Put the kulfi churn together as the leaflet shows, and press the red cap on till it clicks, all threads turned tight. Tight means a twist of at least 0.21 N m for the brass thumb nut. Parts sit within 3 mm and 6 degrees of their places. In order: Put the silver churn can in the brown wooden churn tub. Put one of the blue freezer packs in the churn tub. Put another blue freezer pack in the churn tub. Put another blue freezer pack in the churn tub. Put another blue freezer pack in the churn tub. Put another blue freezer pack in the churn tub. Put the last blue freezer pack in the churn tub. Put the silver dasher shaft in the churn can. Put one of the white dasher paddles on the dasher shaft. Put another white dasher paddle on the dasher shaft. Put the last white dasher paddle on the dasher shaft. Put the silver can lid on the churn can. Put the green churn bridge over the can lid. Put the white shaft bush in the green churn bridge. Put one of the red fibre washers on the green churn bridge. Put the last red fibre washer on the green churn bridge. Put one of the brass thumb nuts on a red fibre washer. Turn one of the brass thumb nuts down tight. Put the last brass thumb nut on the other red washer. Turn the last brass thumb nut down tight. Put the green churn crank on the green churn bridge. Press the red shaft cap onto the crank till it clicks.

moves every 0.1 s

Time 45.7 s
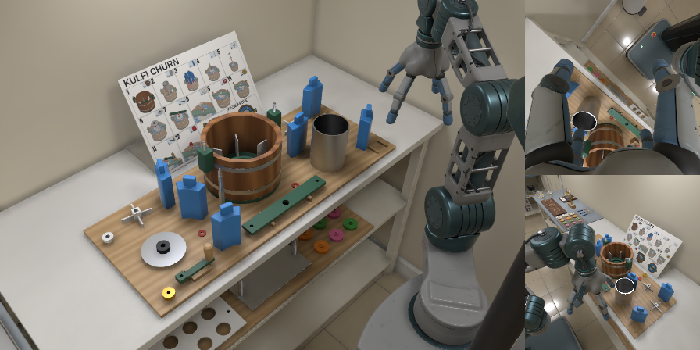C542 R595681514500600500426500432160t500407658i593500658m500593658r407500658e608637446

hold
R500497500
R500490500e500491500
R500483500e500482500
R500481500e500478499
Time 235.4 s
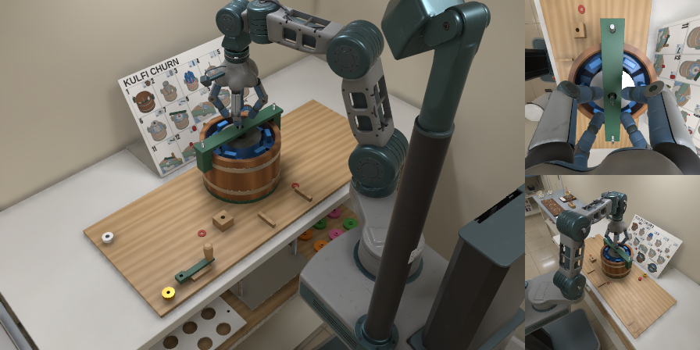C542 R486697527500600500506500600045t500467656i532500656m500532656r468500656e549633491

R468490477500501500500t500511497i485500495m500485495r515500495
R460501471t500520491i471500485m500471485r529500485
R458506469500501500500t500498501i503500501m500503501r497500501e468507495
R458507469500501500500t500491504i512500505m500512505r488500505e467508494
R459508469500501500500i519500509m500519509r481500509e466509492
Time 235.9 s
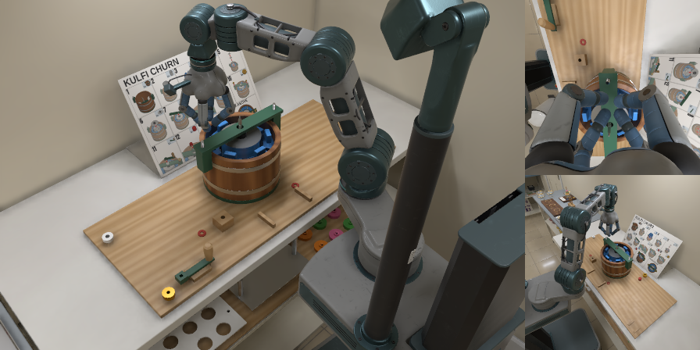C542 R466696513500600500508500600029t500474655i522500653m500522653r478500653e534636488

R459510469500501500500e466509490
R459514470e467511490
R460516471500502501500e467512490
R461519471
R462522472i501500500
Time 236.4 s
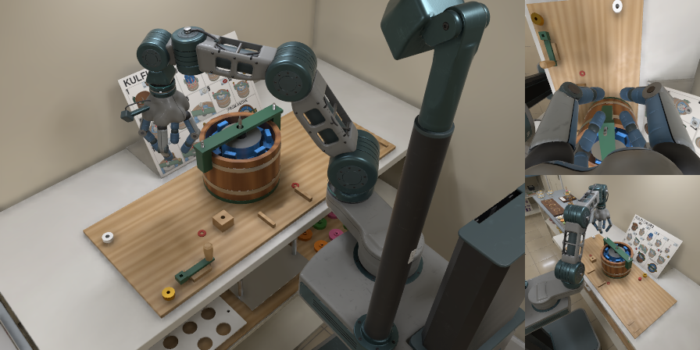C542 R445703497500600500511500599043t500469657i531500657m500531657r469500657e515642483

R464526473500501500500
R465528474
R466530474501501501500
R467532475501501501500
R467532476500501501500
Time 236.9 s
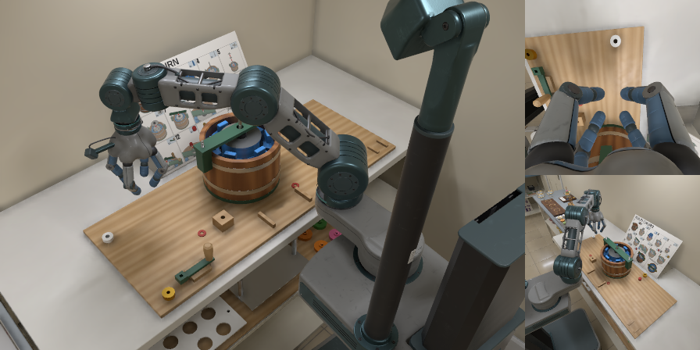C542 R426719483501600500512500599043t500469657i532500657m500531657r469500657e497652475

R467532476500501501500
R467533476500501501500
R468532476500501501500e469532484
R470531478500501501500
R475528482500501501500
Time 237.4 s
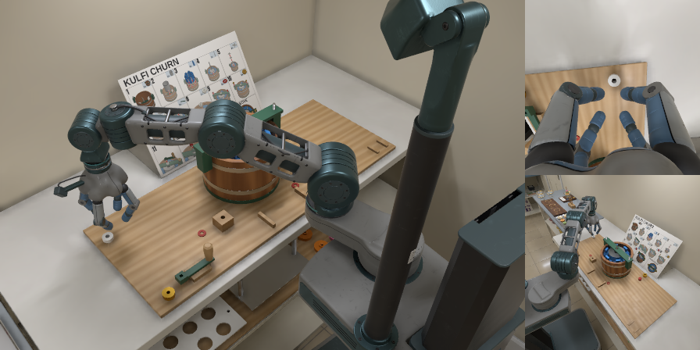C542 R409736470501600500515500599043t500469657i532500657m500531657r469500657e480667467

R486522489
R495515497
R500507501
hold
hold
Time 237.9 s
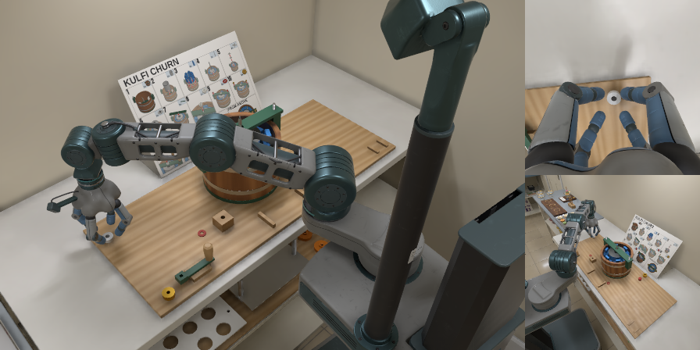C542 R405743468500600500515500599043t500469657i532500657m500531657r469500657e477672464

R500500501
hold
R500504501
R499510501
R499514502
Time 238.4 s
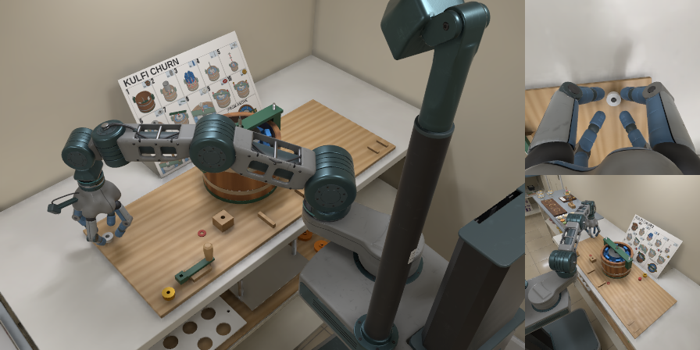C542 R405745468500600500515500599043t500469657i532500657m500531657r469500657e476673465

R499516501
R500513500
R500506500
hold
hold
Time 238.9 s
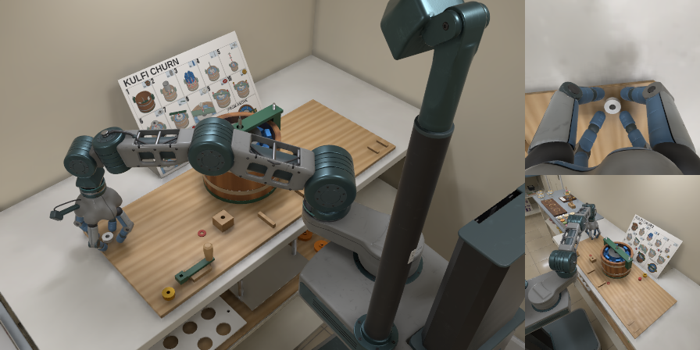C542 R404750468500600500515500599043t500469657i532500657m500531657r469500657e476675465

hold
Rt500505500i494500500m500494500r506500500
Rt500511500i488500500m500488500r512500500
Rt500511500m500488500r512500500
Rt500504500i497500500m500497500r503500500
Rt500508496i487500494m500487494r513500494
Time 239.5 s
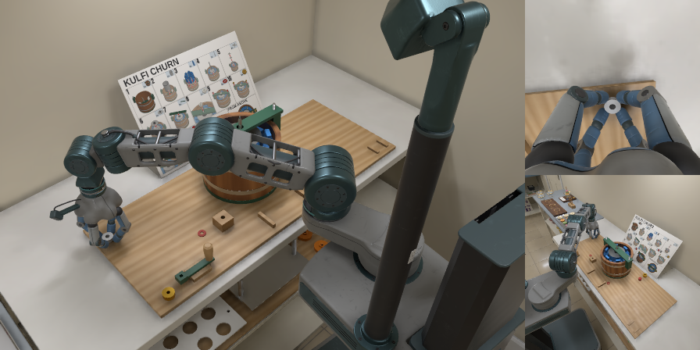C542 R404750468500600500515500599025t500478658i523500658m500522658r478500658e476675465

Rt500519490i471500483m500471482r529500483
Rt500528482i458500469m500458468r542500469
Rt500528482i459500468m500458467r541500468
hold
Ri460500469
Rt500526483
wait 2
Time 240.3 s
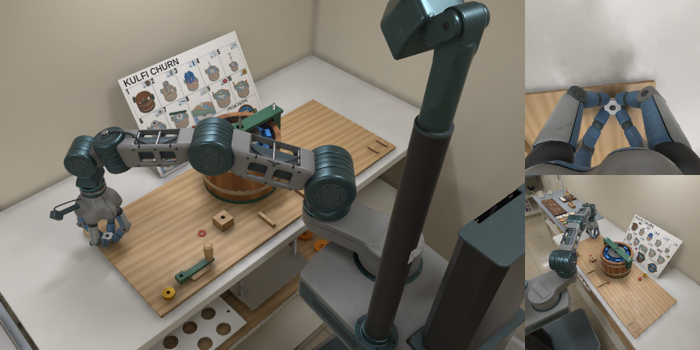C542 R404750468500600500515500599020t500481655i520500656m500520656r481500656e476675465

R500494500
R502486501
R508476506
R516469512
R525465518500501500500e524474517
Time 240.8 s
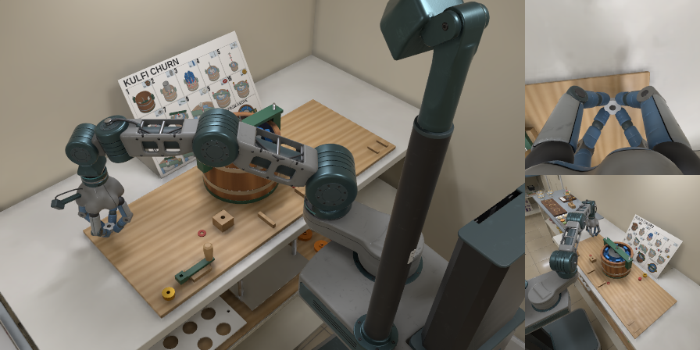C542 R407743470500600500515500599020t500481655i520500656m500520656r481500656e480668467

R531464522e530470519
R533464524e531469518
R533464524e531471517
R533465523e531476516
R533464524
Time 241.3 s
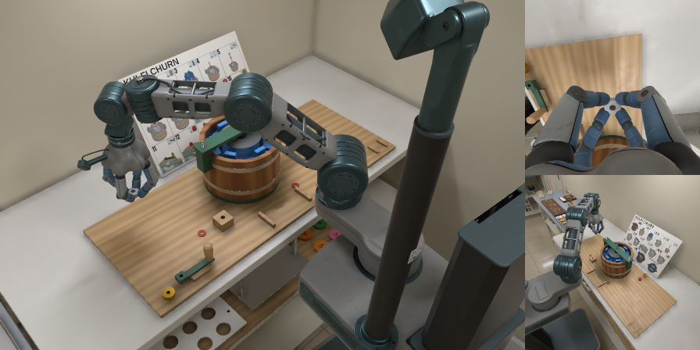C542 R424722483499600500516500599020t500481655i520500656m500520656r481500656e497653476

R533465524
R534466525
R535468526
R537470527
R538474528
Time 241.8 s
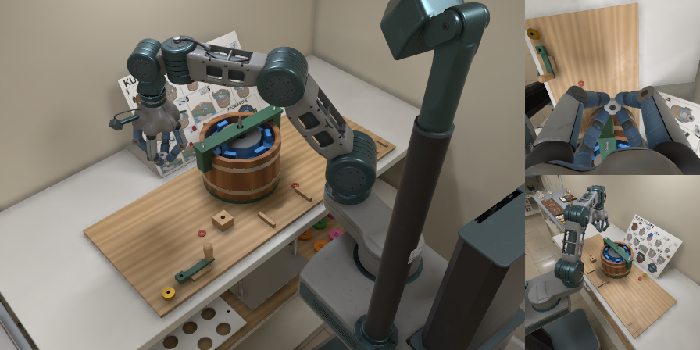C542 R443704496499600500516500599020t500481655i520500656m500520656r481500656e514642482

R539477529
R540480530
R541482530
R542485530
R542487531
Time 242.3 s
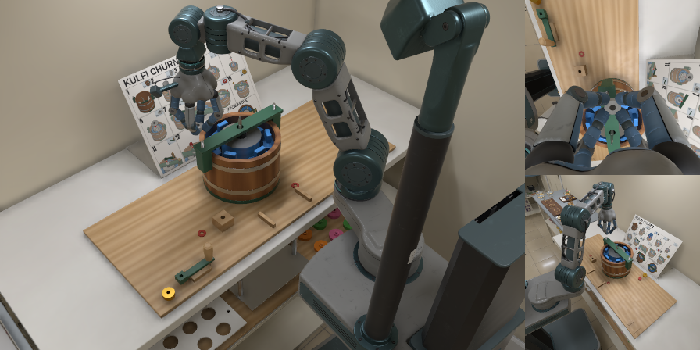C542 R465694511499600500516500599020t500481655i520500656m500520656r481500656e533636488

R542489531
R542490531
R539491529
R534494525
R520502515
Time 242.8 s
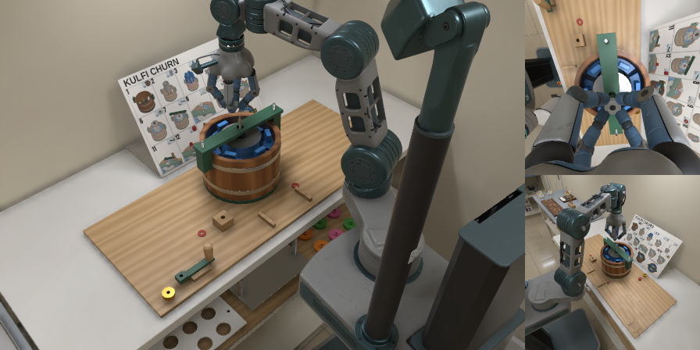C542 R486689527499600500516500599020t500481655i520500656m500520656r481500656e548632491

R508509505e504499498
R500507500t500525484i460501469m500458467r541501468e499499497
hold
hold
hold
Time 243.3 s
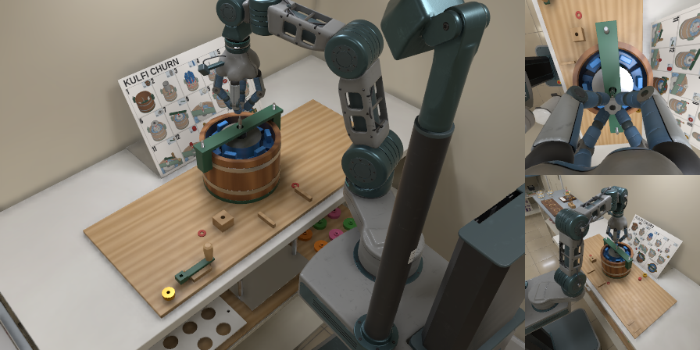C542 R488692528500600500516500599020t500481655i520500656m500520656r481500656e549632490

hold
R500505500
R500511500
R500516500
R500519500
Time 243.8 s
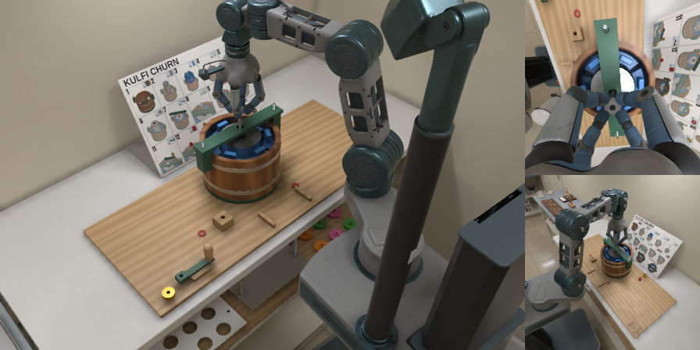C542 R488696528500600500516500599020t500481655i520500656m500520656r481500656e549632490

R500522500
R500521500
R500517500
R501512500
R500506500
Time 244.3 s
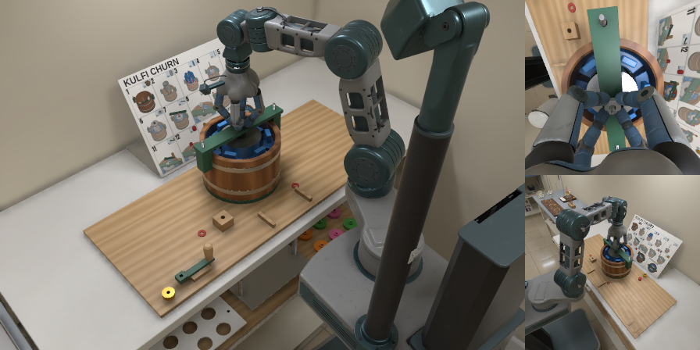C542 R488706528500600500516500599020t500481655i520500656m500520656r481500656e549632491

hold
hold
hold
Rt500519489i468501478m500466477r533501478
Rt500507497i488500494m500488494r512500494
Rt500499500i501500500m500501500r499500500
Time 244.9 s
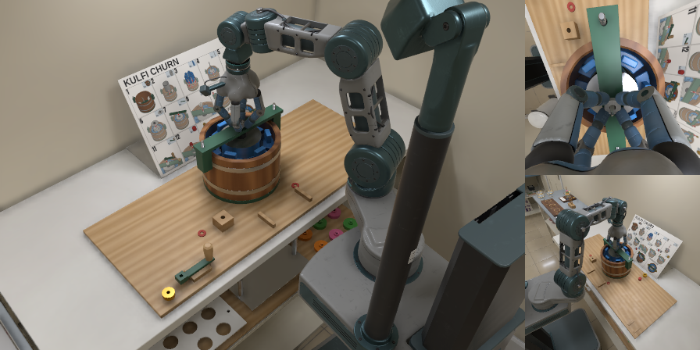C542 R488706528500600500516500599021t500480656i520500656m500520656r480500656e549632491

Rt500497500i503500500m500503500r497500500
R500501500t500495500i505500500m500505500r495500500
Rt500491500i509500500m500510500r490500500
Rt500491502i511500501m500511501r489500501
Rt500495501i511500501m500511501r489500501
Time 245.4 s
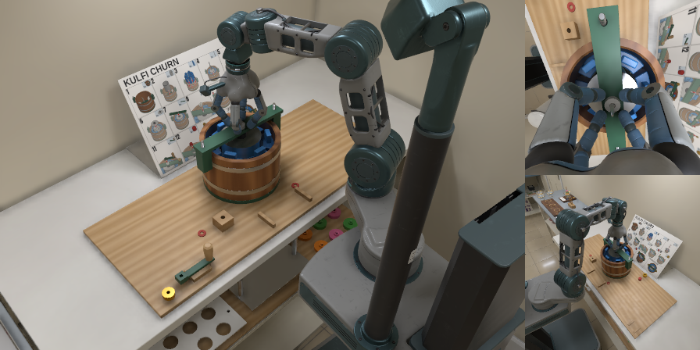C542 R488706528500600500516500599040t500470657i530500657m500530657r470500657e549632491

Rt500498501i508500501m500509501r491500501
Ri502500501m500507501r497500501
Rt500502500i495500499m500497500r505500499
Rt500508497i484500495m500485496r517500495
Rt500515494i475500489m500474490r526500489
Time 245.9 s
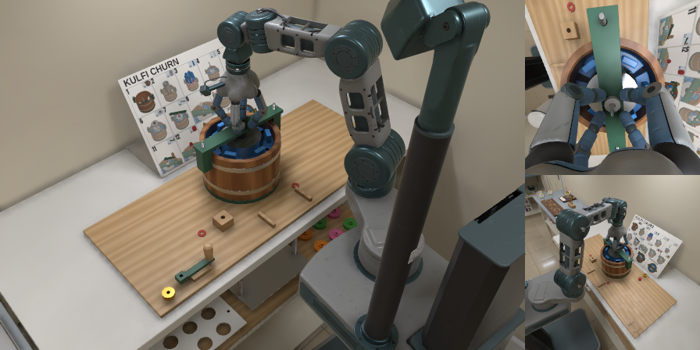C542 R488706528500600500516500599040t500472656i530500656m500531656r470500656e549632491

Ri477500490m500476490r523500490
R500496500t500498503i503500504m500503504r493500504
R500491499t500495503i507500504m500506504r494500504
R500480500500499500500t500497502i505500503m500504503r496500503
R502466500500498500500t500503499i497500499m500497499r505500499
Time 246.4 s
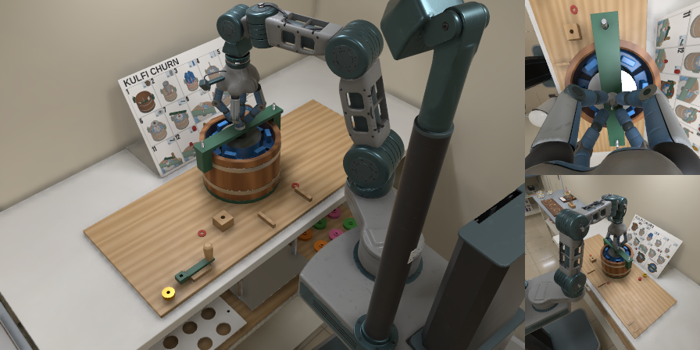C542 R488702528500600500515500599025t500477656i521500655m500521655r478500655e549632490

R513471500500496500500t500499502i503500503m500504503r497500503
R532495499500493500500t500505498i491500497m500491496r508500497
R547514499500491499500t500496502i505500503m500505503r495500503
R553519499500490500500t500497501m500505502r496500502
R551520498500490500500r493500503
